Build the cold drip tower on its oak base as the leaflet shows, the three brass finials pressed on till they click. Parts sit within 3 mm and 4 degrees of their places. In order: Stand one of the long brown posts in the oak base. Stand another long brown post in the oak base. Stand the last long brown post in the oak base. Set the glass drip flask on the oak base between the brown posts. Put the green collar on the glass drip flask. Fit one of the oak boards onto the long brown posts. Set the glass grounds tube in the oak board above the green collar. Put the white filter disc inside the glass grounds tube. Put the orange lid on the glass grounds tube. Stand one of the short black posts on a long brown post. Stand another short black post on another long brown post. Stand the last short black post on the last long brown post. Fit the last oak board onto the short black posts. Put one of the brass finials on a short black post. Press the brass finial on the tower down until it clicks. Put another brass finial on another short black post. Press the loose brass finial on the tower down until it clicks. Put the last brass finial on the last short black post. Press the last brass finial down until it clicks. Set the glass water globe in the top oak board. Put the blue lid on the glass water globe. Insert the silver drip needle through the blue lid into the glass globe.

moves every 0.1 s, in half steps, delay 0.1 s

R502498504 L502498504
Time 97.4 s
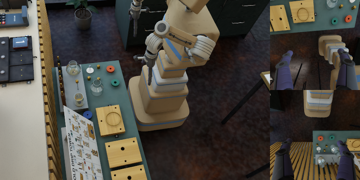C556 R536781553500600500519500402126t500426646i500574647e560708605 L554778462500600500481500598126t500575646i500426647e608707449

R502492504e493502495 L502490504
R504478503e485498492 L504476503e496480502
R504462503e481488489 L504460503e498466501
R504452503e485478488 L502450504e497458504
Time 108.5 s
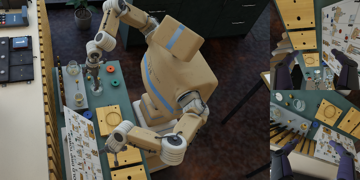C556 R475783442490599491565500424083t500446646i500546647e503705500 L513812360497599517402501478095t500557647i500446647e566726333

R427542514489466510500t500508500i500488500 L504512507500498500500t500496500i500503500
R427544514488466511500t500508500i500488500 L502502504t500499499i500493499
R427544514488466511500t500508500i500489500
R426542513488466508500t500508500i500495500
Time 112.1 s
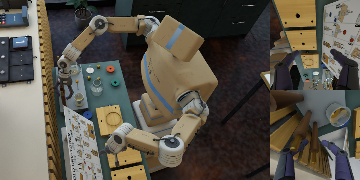C556 R439827446490594467596500472037t500473646i500527646e486741506 L513815361496598517403500477090t500553646i500447646e565726333

hold
Rt500504500i500496500
Rt500504500i500496500
Rt500504500i500496500
Rt500504500i500496500
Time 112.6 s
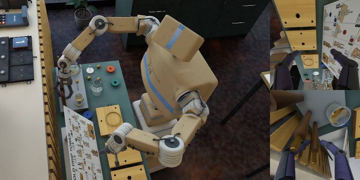C556 R439827446490594467596500472027t500479646i500522646e486741506 L513815361496598517403500477090t500553646i500447646e565726333

Rt500504500i500496500
Rt500504500i500496500
Rt500504500i500496500
Rt500504499i500494498
Rt500512495i500481492
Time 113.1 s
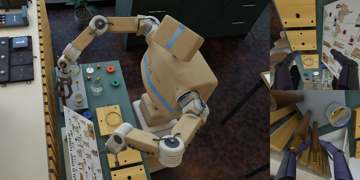C556 R439827446490594467596500472019t500483646i500518647e486741506 L513815361496598517403500477090t500553646i500447646e565726333

Rt500520490i500469484
R502492504t500522489i500468483
R504482503t500522489i500467483
R505468502
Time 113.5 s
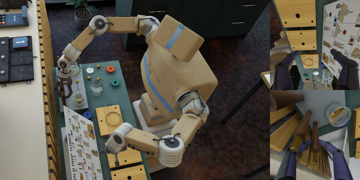C556 R439826447490594467596500472015t500485645i500516646e486740506 L513815361496598517403500477090t500553646i500447646e565726333

R507456501
R521458494
R544470485
R566484476499502498500
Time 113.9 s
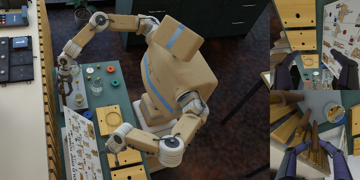C556 R442819445490594467596501472015t500485645i500516646e487734509 L513815361496598517403500477090t500553646i500447646e565726333

R588492469
R599498466500508500500
R601504469502520499500
R605508469501528497500
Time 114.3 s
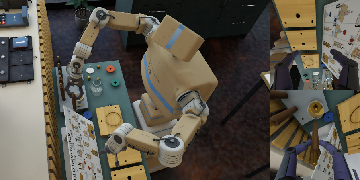C556 R461818438488594468594501466015t500485645i500516646e487732509 L513815361496598517403500477090t500553646i500447646e565726333

R602510471499530498500
R598508473499524498500e512498453
R597504474499514498500
R587502477
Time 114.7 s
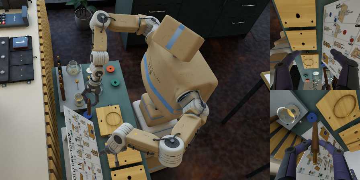C556 R483820431482594470586500449015t500485645i500516646e490732500 L513815361496598517403500477090t500553646i500447646e565726333

R571504480502502499500
R549508486
R527512495
R512512501
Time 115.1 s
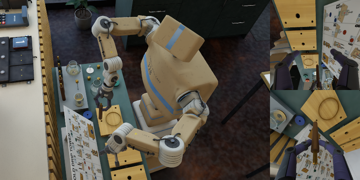C556 R496822427482594471585500447015t500485645i500516646e492733492 L513815361496598517403500477090t500553646i500447646e565726333

L502496504
hold
hold
hold
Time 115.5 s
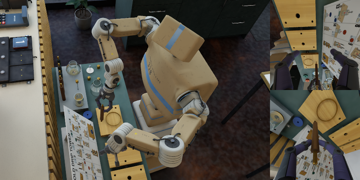C556 R497824427482594471585500448015t500485645i500516646e492734492 L513815361496598517403500477090t500553646i500447646e565726333

hold
hold
hold
R499498503
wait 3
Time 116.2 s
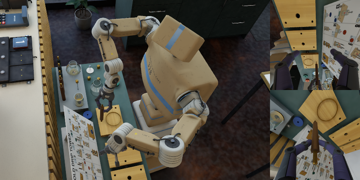C556 R497824427482594471585500448015t500485645i500516646e492734492 L513815361496598517403500477090t500553646i500447646e565726333

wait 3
R501502502
R501508502
R501510502
R501506502
R501504502
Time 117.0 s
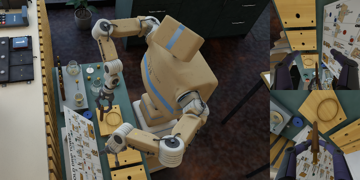C556 R496826427482594471585500448015t500485645i500516646e492735492 L513815361496598517403500477090t500553646i500447646e565726333

R501506502
R502514504
R502520504
R502514504
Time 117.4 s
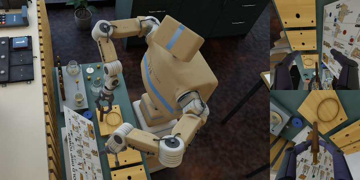C556 R496829427482594471585500448015t500485645i500516646e492738491 L513815361496598517403500477090t500553646i500447646e565726333

hold
hold
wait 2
Rt500511495i500482493
Rt500499500i500499500
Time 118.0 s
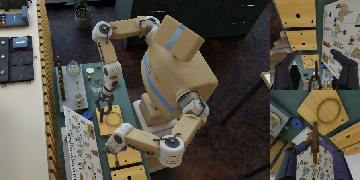C556 R496830427482594471585500448015t500484645i500516646e492738491 L513815361496598517403500477090t500553646i500447646e565726333

Rt500498500i500502500
Rt500497500i500504500
Rt500491500i500509500
Rt500489500i500510500
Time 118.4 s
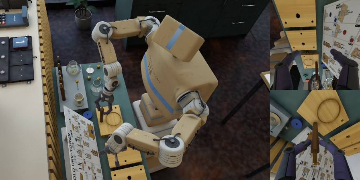C556 R496830427482594471585500448025t500479646i500521646e492739491 L513815361496598517403500477090t500553646i500447646e565726333

Rt500493500i500507500
Ri500503500
hold
hold
R501490502
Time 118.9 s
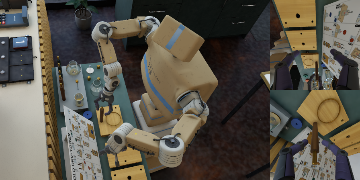C556 R496830427482594471585500448039t500472646i500527646e492739491 L513815361496598517403500477090t500553646i500447646e565726333

R501476502
R502452504
R502426504e506448513
R491414509498498501500e505440524
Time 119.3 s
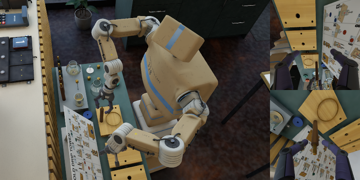C556 R496820427482594471585500447039t500472646i500527646e492731493 L513815361496598517403500477090t500553646i500447646e565726333

R474422520498494501500
R450438534498488501500
R427460550495482503500
R412476557493476504500
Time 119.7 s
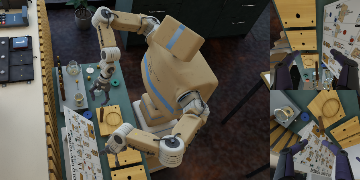C556 R486807433483593467589500455039t500472646i500527646e490724507 L513815361496598517403500477090t500553646i500447646e565726333

R406482558493474504500
R404486555490474503500
R403490551490474503500
R402496549491474504500
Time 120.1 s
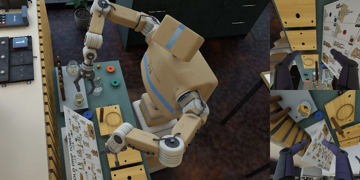C556 R465804445490590458596499474039t500472646i500527646e487728525 L513815361496598517403500477090t500553646i500447646e565726333

R400502550491474504500e497516521
R404510553492474502500
R407514556492476502500
R425524547493482504500
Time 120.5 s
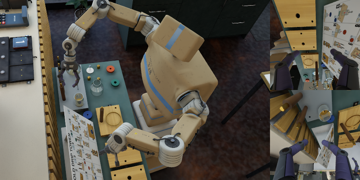C556 R443807456498587451600498493038t500472646i500527646e487732528 L513815361496599517403500477090t500553646i500447646e565726333

R449538532
R471556519499498503500
R491576509
R501572502
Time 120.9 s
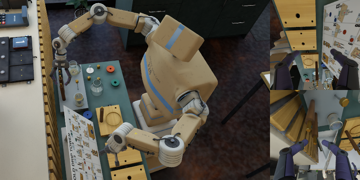C556 R435819461499586450600499497038t500472646i500527646e485741525 L513815361496599517403500477090t500553646i500447646e565726333

R503554501
R503526501
R504508500
hold
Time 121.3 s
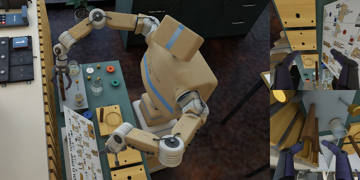C556 R435827461499586450600500497038t500472646i500527646e484746524 L513815361496599517403500477090t500553646i500447646e565726333

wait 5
R504496500
hold
hold
hold
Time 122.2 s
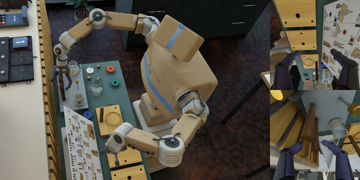C556 R435827460499586450600500497038t500472646i500527646e484746524 L513815361496599517403500477090t500553646i500447646e565726333

hold
hold
R505498502
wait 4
R503496501
hold
hold
R503498501500498500500t500504500i500496500
R502500499
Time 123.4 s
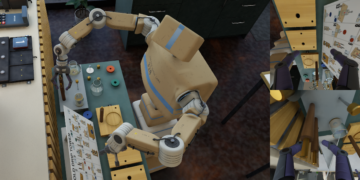C556 R436827460499586450600500497038t500472646i500527646e484746524 L513815361496599517403500477090t500553646i500447646e565726333

Ri500496500
Rt500504500i500496500
Ri500496501
Rt500504501i500496501
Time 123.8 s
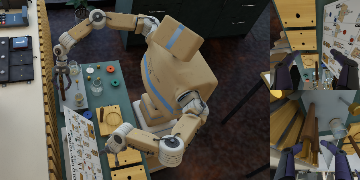C556 R436827460499587450600500498028t500478645i500522646e484746523 L513815361496599517403500477090t500553646i500447646e565726333

Rt500504500i500496500
Rt500504501i500494500
Rt500505500i500494500
Rt500501500i500499500
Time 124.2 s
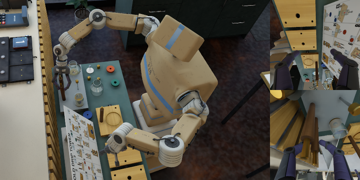C556 R436827460499587450600500498020t500482646i500518647e484746523 L513815361496599517403500477090t500553646i500447646e565726333

R503488501t500509496i500487494
R504474500t500517492i500474487
R505456502t500523488i500466481
R507440501t500522489
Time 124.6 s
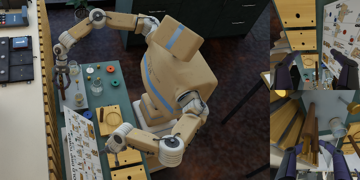C556 R436824460499587450600500498016t500484646i500516646e485743525 L513815361496599517403500477090t500553646i500447646e565726333

R516424501t500522489
R527414500500498500500
R544424498500496500500
R559438497500494500500
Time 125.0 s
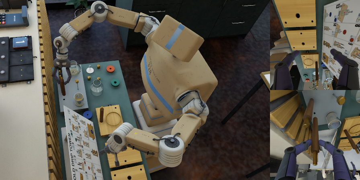C556 R440808460499586450600501498015t500484645i500516646e487732530 L513815361496598517403500477090t500553646i500447646e565726333

R577456497501492497500e514466533
R594470495501492497500e514474538
R604488493499492498500e512488537
R606500487499492498500
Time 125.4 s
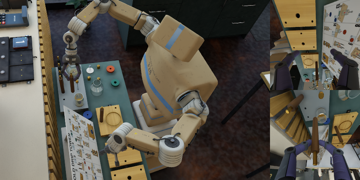C556 R457800459501587450600501503015t500484645i500516646e490727540 L513815361496598517403500477090t500553646i500447646e565726333

R605510478499490498500
R601516469500490500500
R594522460502492499500
R591526450501492497500
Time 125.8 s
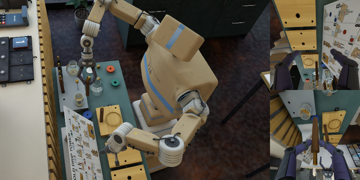C556 R479803453504587450600501509015t500485645i500516646e490728539 L513815361496599517403500477090t500553646i500447646e565726333

R584530444499490498500
R583532443499490498500
R584532440499492498500e489516420
R579528440498492501500e494512418
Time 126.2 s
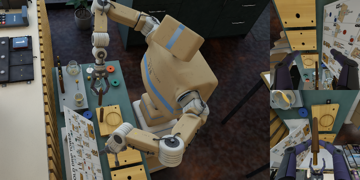C556 R498810440508587451599500516015t500485645i500516646e486731524 L513815361496599517403500477090t500553646i500447646e565726333

R579528440498492501500e501516412
R580528437500492500500
R573524436500494500500
R571522440497496499500
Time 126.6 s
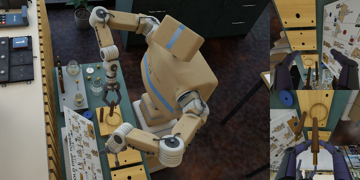C556 R514817426511587452598500522015t500485645i500516646e488735504 L513815361496599517403500477090t500553646i500447646e565726333

R560520450497496499500
R543518465
R526518480
R511516495
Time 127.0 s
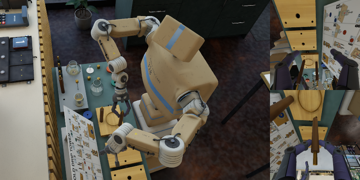C556 R526822416512587452597500524015t500485645i500516646e491739492 L513815361496598517403500477090t500553646i500447646e565726333

R504510500
hold
hold
hold
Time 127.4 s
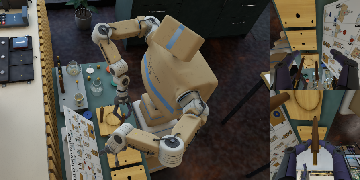C556 R527824415512586451597500524015t500485645i500516646e491741491 L513815361496598517403500477090t500553646i500447646e565726333

hold
hold
hold
R498498505
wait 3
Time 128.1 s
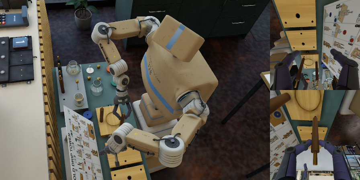C556 R526825415512586451597500524015t500485645i500516646e491741492 L513815361496598517403500477090t500553646i500447646e565726333

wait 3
R501498502
R503502501
R503502501
R503502501
R503504501
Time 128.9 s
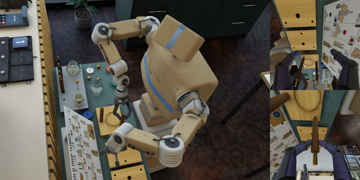C556 R526825415512586451597500524015t500485645i500516646e491742491 L513815361496598517403500477090t500553646i500447646e565726333

R501504502
R501504502
R502506504
R502514504e501506493
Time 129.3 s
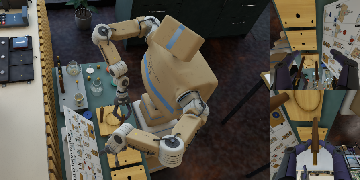C556 R526827415512586451597500524015t500485645i500516646e491743491 L513815361496598517403500477090t500553646i500447646e565726333

R501520502e499510494
R501512502e499510498
R502502504
hold
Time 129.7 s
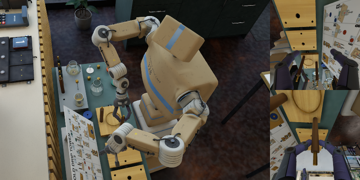C556 R526830415512586451597500524015t500485645i500516646e491744491 L513815361496598517403500477090t500553646i500447646e565726333

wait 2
Rt500511496i500482493
Rt500501500i500499500
Rt500498500i500502500
Rt500496500i500504500
Rt500490500i500509500
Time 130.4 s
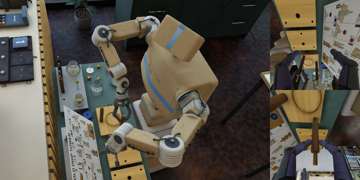C556 R526830415512586451597500524021t500482645i500519647e491744491 L513815361496598517403500477090t500553646i500447646e565726333

Rt500489500i500510500
Rt500493500i500506500
hold
hold
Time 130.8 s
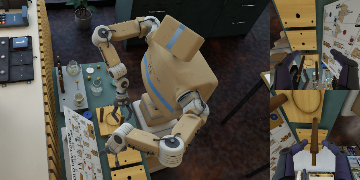C556 R526830415512586451597500524038t500472645i500527647e491745491 L513815361496598517403500477090t500553646i500447646e565726333

hold
R501490502
R501478502
R501456502
R502428504
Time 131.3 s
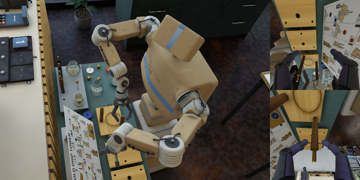C556 R526826415512586451597500524038t500472645i500527647e491741491 L513815361496598517403500477090t500553646i500447646e565726333

R495418507
R480424514
R457442526
R432466539
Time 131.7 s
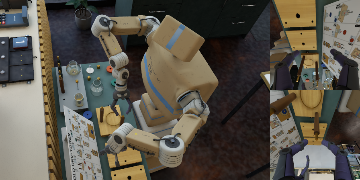C556 R521810418512586451597500524038t500472645i500527647e490730498 L513815361496598517403500477090t500553646i500447646e565726333

R415482549500500500500
R411490554503502501500e487494572
R411490554505506502500e494492559
R409490555507510501500e497490553
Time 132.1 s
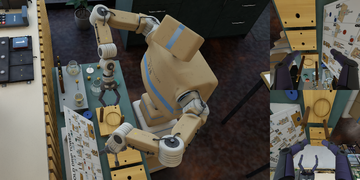C556 R502808429511587452598500522038t500472645i500527647e487729514 L513815361496598517403500477090t500553646i500447646e565726333

R409492555508514503500
R412492553511514504500
R412494556511516504500
R413494555510516502500
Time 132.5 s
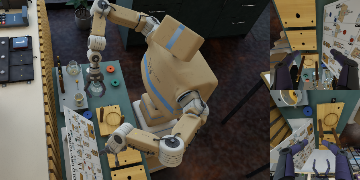C556 R481806441505590457599500511038t500472645i500527647e488727523 L513815361496598517403500477090t500553646i500447646e565726333

R413494555510514502500
R414496557510514502500
R413498559510514502500
R415500558507510501500
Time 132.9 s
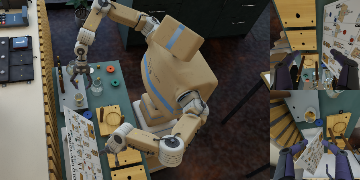C556 R462806453500593464600500500038t500472645i500527647e488726527 L513815361496598517403500477090t500553646i500447646e565726333

R413500559505506502500e500500491
R416502560e498504487
R417502562501502502500e495514480
R422504559e493520472
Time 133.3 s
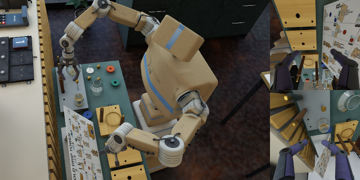C556 R442807467500594466600499498038t500472645i500527647e488728525 L513815361496599517403500477090t500553646i500447646e565726333

R440516546e490534467
R459534530e489542470
R481556516
R495572507
